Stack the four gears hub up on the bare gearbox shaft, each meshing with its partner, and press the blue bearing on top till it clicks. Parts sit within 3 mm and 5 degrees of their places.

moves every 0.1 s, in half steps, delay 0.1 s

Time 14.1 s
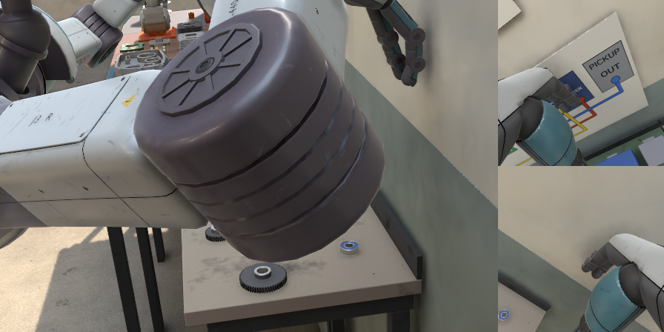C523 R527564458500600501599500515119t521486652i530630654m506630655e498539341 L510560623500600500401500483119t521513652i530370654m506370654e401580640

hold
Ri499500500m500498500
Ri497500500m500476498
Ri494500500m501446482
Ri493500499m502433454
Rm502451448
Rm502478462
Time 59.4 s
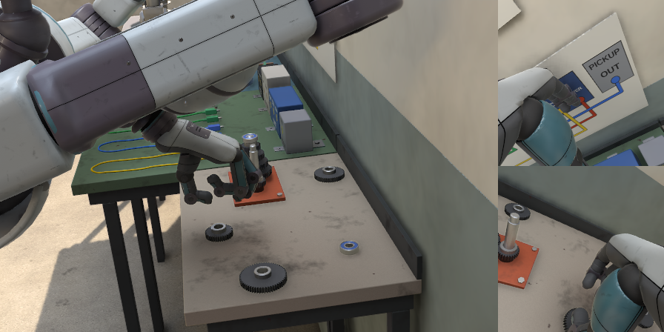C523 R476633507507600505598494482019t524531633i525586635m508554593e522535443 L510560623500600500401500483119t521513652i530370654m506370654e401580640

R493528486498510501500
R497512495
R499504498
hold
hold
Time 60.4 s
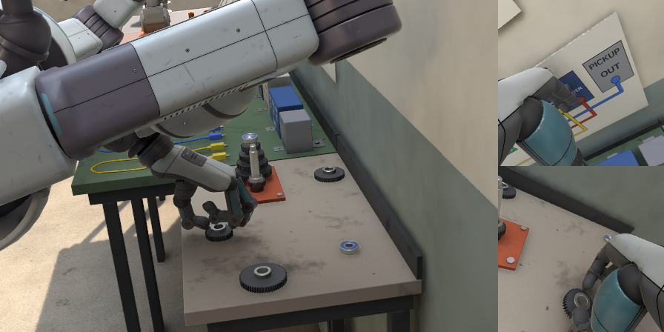C523 R475641505507600504597494476017t524532633i526584635m508554592e523540446 L510560623500600500401500483119t521513652i530370654m506370654e401580640

Rt500502500i501497500m500500501
Rt500503501i501496501m500500501
R500502500t500502501i500502501
hold
Rt500502501
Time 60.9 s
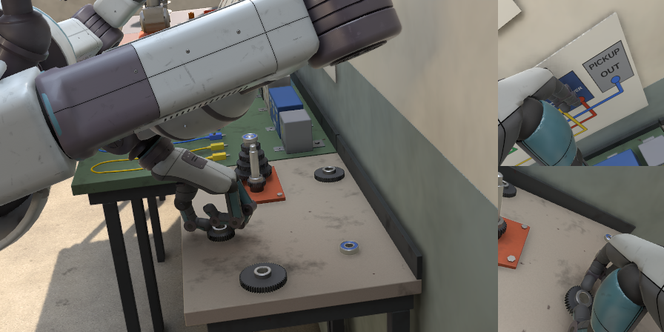C523 R475642505507600504597494476011t524536633i526581636m509554593e523541446 L510560623500600500401500483119t521513652i530370654m506370654e401580640

Rt500503500
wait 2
R500504500
hold
R500504500
Rt500501501
Rt500500499i500496499m500500499
Rt501505498i501491497m500500496
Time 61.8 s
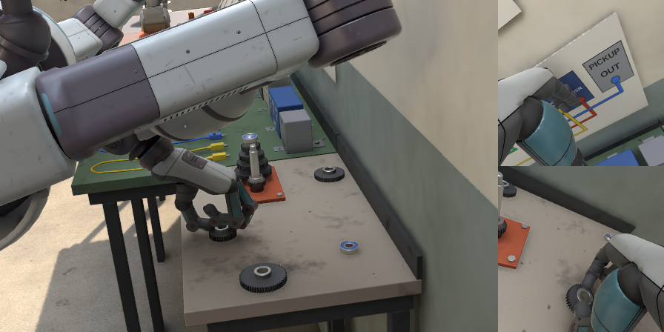C523 R475642505507600504597494476009t524540632i526583635m509554593e523541446 L510560623500600500401500483119t521513652i530370654m506370654e401580640

Rt501510495i502486494
Rt501512495i502487494m500500496
R500502500t502514494i502487494m500500496
Rm500500496
Ri502486494m500500496
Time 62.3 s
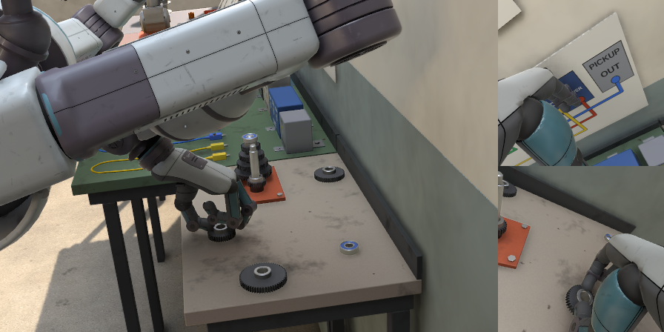C523 R475642505507600504597494476007t524540632i526581634m509555587e523541446 L510560623500600500401500483119t521513652i530370654m506370654e401580640

Rm500500496
hold
R500500500m500500496
R500492500
R501478502t502512494i502487495m500501497
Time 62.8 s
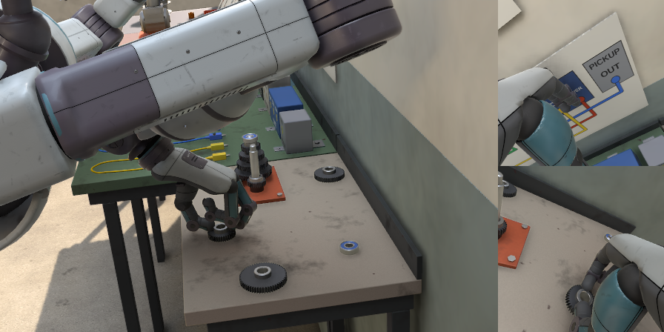C523 R475642505507600504597494476007t524540632i526580634m509555581e523541446 L510560623500600500401500483119t521513652i530370654m506370654e401580640

R503454508500498500500t501508496i501492497m500501497
R507436517500494500500t501505498i501495499
R514420534500488500500t501506497i501494498
R521416553498482501500t501508496i501493497
R532422572500480500500t501510495i501491496m500500501e483444485
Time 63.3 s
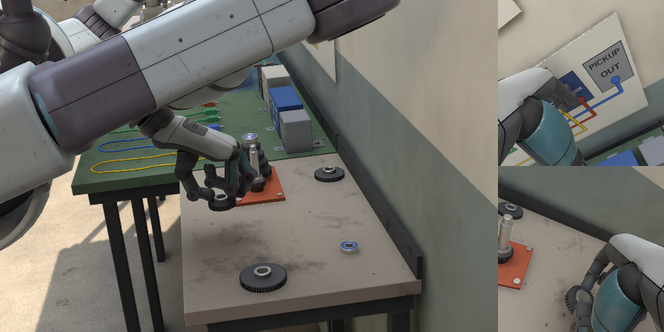C523 R477626510507600504598494482008t524540633i526580635m509556578e522532442 L510560623500600500401500483119t521513652i530370654m506370654e401580640

R537436586500480500500t502511495i502489496
R542452597500480500500t502513494i502488495
R543470599500480500500t502515493i502487494
R539488590502482499500
R532500575504484499500t502516492i503485493
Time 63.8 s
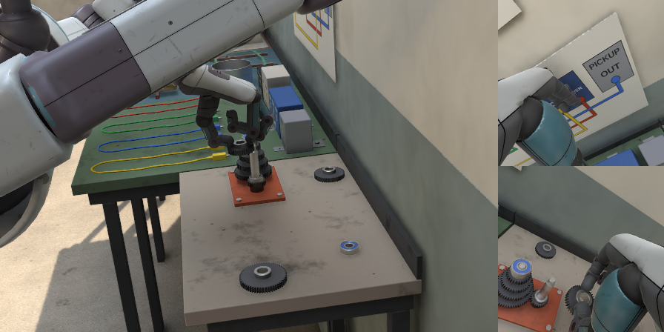C523 R487613534505600504600495500007t524540633i526580635m509556579e519523442 L510560623500600500401500483119t521513652i530370654m506370654e401580640

R521508553504488499500i503485494
R515508533502494499500
R507506514502498499500
hold
R500502500
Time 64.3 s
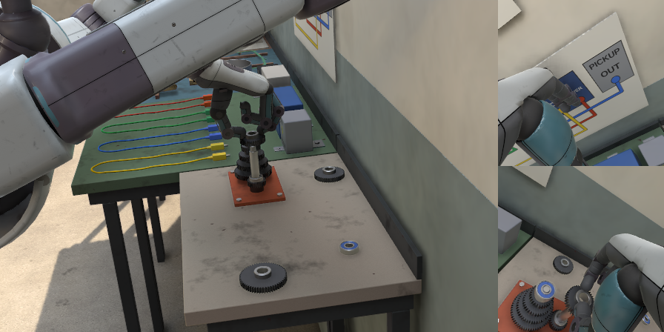C523 R491614544505600505600494507007t524540633i527580635m509556579e518526447 L510560623500600500401500483119t521513652i530370654m506370654e401580640

R500500500
hold
R498504501500504500500
R497508499500508500500e505524511
R497514499500508500500e511540509
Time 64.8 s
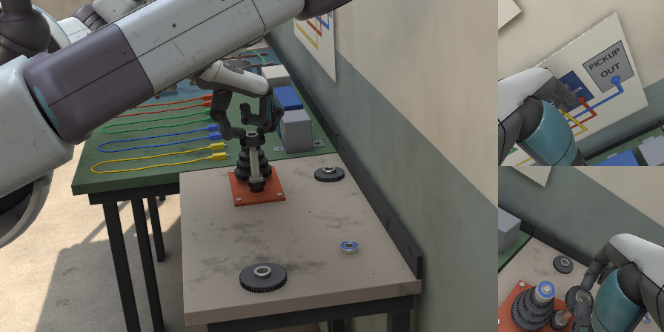C523 R491615544506600505600494504007t524540633i527580635m509556579e519528448 L510560623500600500401500483119t521513652i530370654m506370654e401580640

R500520500e513546505
R501526502e517558503
R500530500e521570498
R500538500e519580499
R500544500e518582498
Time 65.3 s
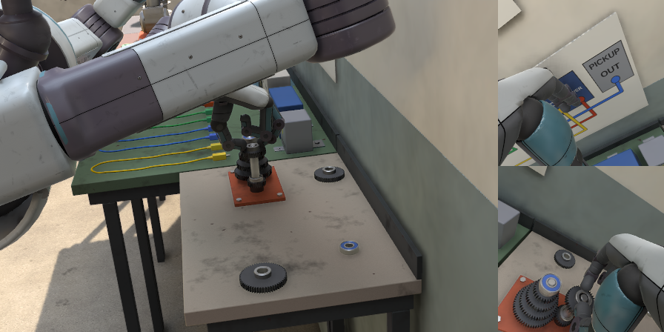C523 R491623544505600505600494503007t523540633i527580635m509556579e523544448 L510560623500600500401500483119t521513652i530370654m506370654e401580640

R498544501e511568502
R498540501e508562502
R498530501t504517492e508552497
R498522501e503542501
R498512501e503524498
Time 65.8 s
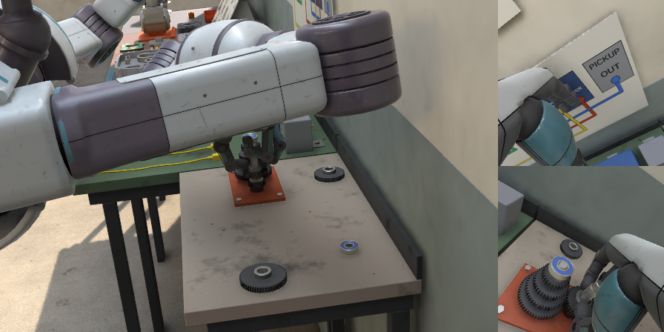C523 R491632544506600505600494502007t524540633i527580636m509556578e525560448 L511560622500600500401500483119t521513652i530370654m506370654e401580640

hold
hold
hold
Rt502513494i501489495
R498502501t501504498i500496498
Rt500499500i501500500
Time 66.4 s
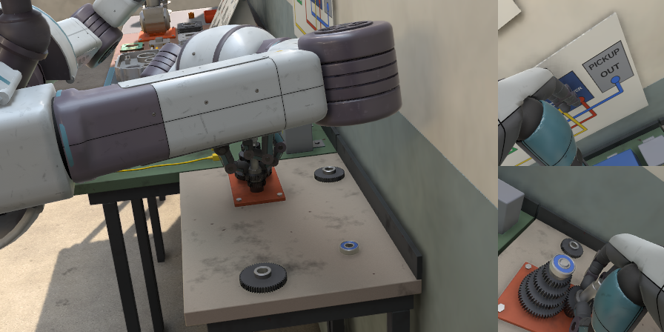C523 R491632544506600505600494502007t524540633i526580636m509556578e525561448 L510560622500600500401500483119t521513652i530370654m506370654e401580640

Ri500501500
Rt500499500i500501500
Rt500499500i500501500
Rt500496500i500503500
R500498500t500491501i499507500m500498504
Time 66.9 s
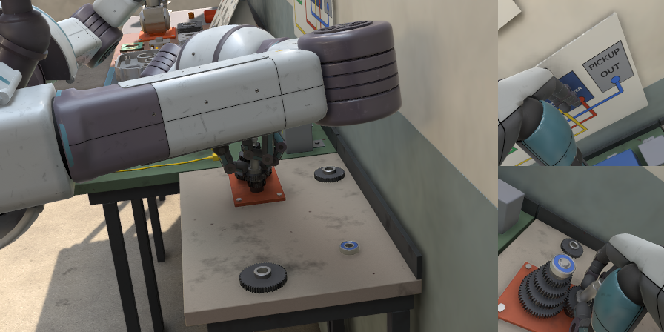C523 R491632544506600505600494502010t524538633i527582636m509556578e525561448 L510560623500600500401500483119t521513652i530370654m506370654e401580640

R500488500i498507500m500499507e498476501
R501474502t501495500i499503500m500499513e493444504
R499456503i500499500m500500512e494434499
R504444502m500502510e492434496
R515446504m500501504e492430491
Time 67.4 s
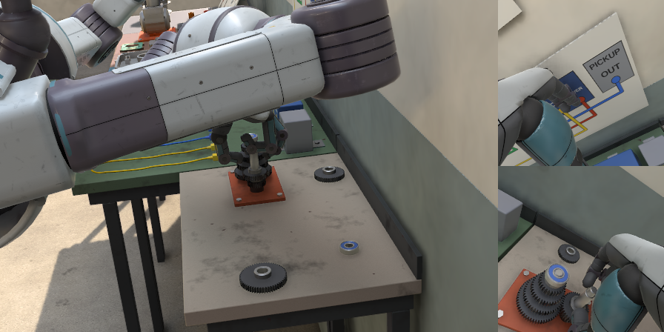C523 R491625544506600505600494503019t525531633i525587636m509554592e525552448 L510560623500600500401500483119t521513652i530370654m506370654e401580640

R531454510500510500500m499500500e489434495
R547470516500524500500m500499498e496484505
R559484520500534500500e500518514
R565502521500538500500e498522523
R565510521500538500500e495516528
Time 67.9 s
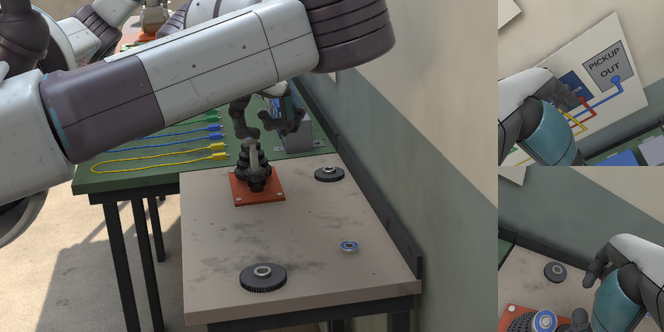C523 R504617548506600504598495481019t525530633i526586636m509554593e523544450 L510560623500600500401500483119t521513652i530370654m506370654e401580640

R562518521499538498500e494520533
R559526520501538497500e493528536
R557536520501538497500
R554540519501538497500
R548546518500536500500
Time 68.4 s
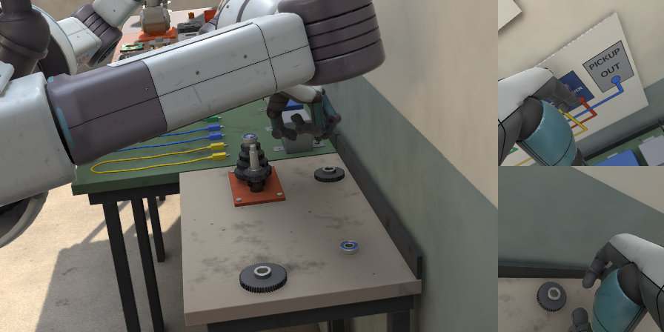C523 R518623553507600502587495451019t525530633i526586636m509554593e522550457 L510560623500600500401500483119t521513652i530370654m506370654e401580640

R544548516502536499500
R537554511501536497500
R526550509501532497500
R516540506501524497500
R508524502500514500500
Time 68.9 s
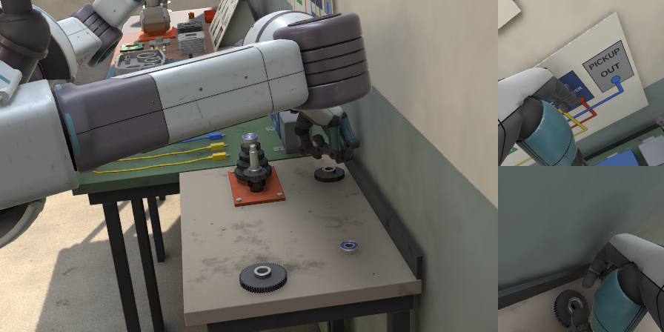C523 R528636556507600499568495426019t525530633i526586636m509554593e519561466 L510560623500600500401500483119t521513652i530370654m506370654e401580640

R503510501
hold
hold
hold
R499508498i500499499
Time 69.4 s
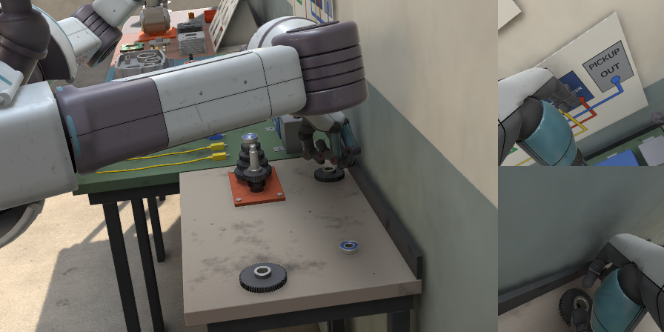C523 R529638556507600499565495424019t525530633i526586636m509554593e518564468 L510560623500600500401500483119t521513652i530370654m506370654e401580640

R499516498t500503499i500496498m500500499
R499518498t500501500i500498500m499500500
R500512500t499504500i500496500
R500506500i500496501m500500501
R500504500t500503500
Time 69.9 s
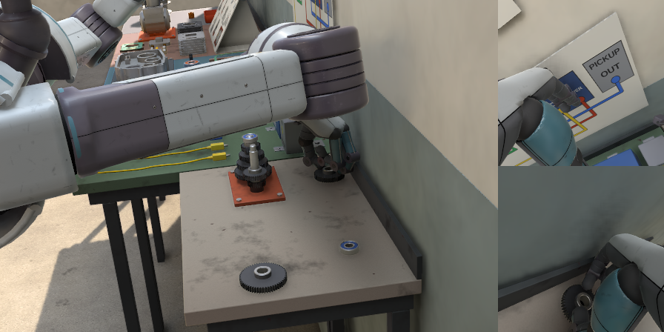C523 R528641556507600499565495424014t524534633i526582635m508554593e518566468 L510560623500600500401500483119t521513652i530370654m506370654e401580640

Rt500502500i500495500
Rt500502501i500495500
Rt500502501i500500499
Rt500503501i500501500
R500504500t501502499i501495498m500500499
Rt501507497i502488496m500500496
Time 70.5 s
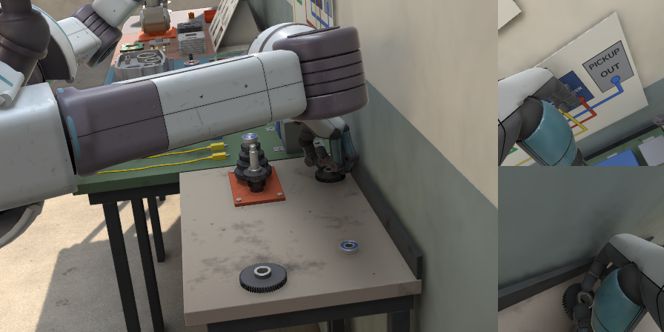C523 R528642556507600499565495424009t524538633i526580635m509554593e518566468 L510560623500600500401500483119t521513652i530370654m506370654e401580640

Rt501512494i503483492
Ri503485493m500500496
R500502500t501515494i503484493m500500496
R500492500m500500496
R497480499m500500496
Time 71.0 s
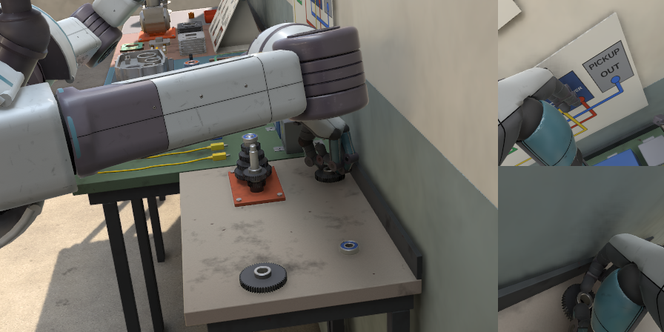C523 R528641556507600499565495424008t524537633i527577636m509554586e518566468 L510560623500600500401500483119t521513652i530370654m506370654e401580640

R494460499499494498500m500500496
R488442496499486498500
R481434493500474500500t501513494i502486492m500500496
R473436489500466500500t502515493i503485491m500500496
R467442486500462500500m500501497
